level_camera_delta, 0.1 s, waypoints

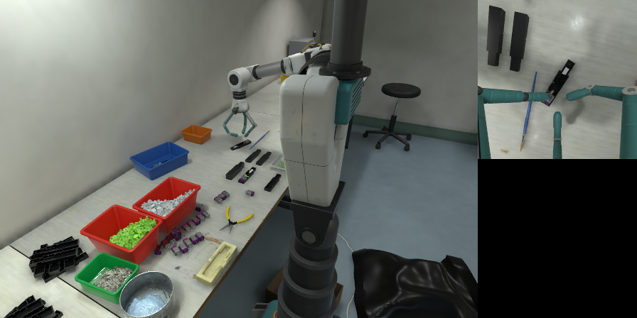R 3 635 1287, 4 100 -4, -69 6 72, 36, tips 0 -25 167, 21 12 167, -21 13 167. Base. Camera 657, -1 50 87, 100 2 0

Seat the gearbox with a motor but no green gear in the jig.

R500505500500500500501t500499500i500500500m500500500 B501500500
